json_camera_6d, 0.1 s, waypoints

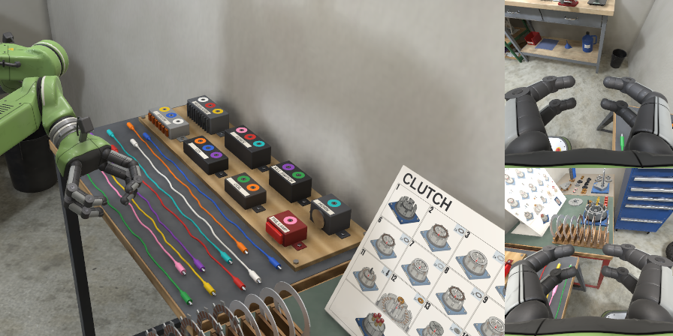R -229 63 1215, 59 75 -31, -74 35 -57, 36, tips 18 -26 131, 18 26 130, -18 26 130, -18 -26 130. L -565 -195 1633, -60 6 80, 74 -35 58, 36, tips 18 26 131, 18 -26 130, -18 -26 130, -18 26 130. Base. Camera 904, 1 -85 -52
{"right": {"position": [-0.229, 0.063, 1.215], "rotation": [0.318, -0.566, -0.760, -0.744, 0.347, -0.570], "gripper": 0.036, "thumb": [0.018, -0.026, 0.131], "index": [0.018, 0.026, 0.130], "middle": [-0.018, 0.026, 0.130], "ring": [-0.018, -0.026, 0.130]}, "left": {"position": [-0.565, -0.195, 1.633], "rotation": [-0.312, -0.936, -0.163, 0.739, -0.347, 0.578], "gripper": 0.036, "thumb": [0.018, 0.026, 0.131], "index": [0.018, -0.026, 0.130], "middle": [-0.018, -0.026, 0.130], "ring": [-0.018, 0.026, 0.130]}, "base": [0.000, 0.000, 0.000]}

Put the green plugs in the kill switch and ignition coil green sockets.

{"right": {"position": [-0.228, 0.063, 1.216], "rotation": [0.314, -0.566, -0.762, -0.745, 0.351, -0.567], "gripper": 0.036, "thumb": [0.018, -0.026, 0.130], "index": [0.018, 0.026, 0.131], "middle": [-0.018, 0.026, 0.131], "ring": [-0.018, -0.026, 0.131]}, "left": {"position": [-0.564, -0.195, 1.635], "rotation": [-0.319, -0.934, -0.163, 0.741, -0.353, 0.572], "gripper": 0.037, "thumb": [0.018, 0.026, 0.131], "index": [0.018, -0.026, 0.130], "middle": [-0.018, -0.026, 0.130], "ring": [-0.018, 0.026, 0.130]}, "base": [0.067, -0.004, -0.070]}
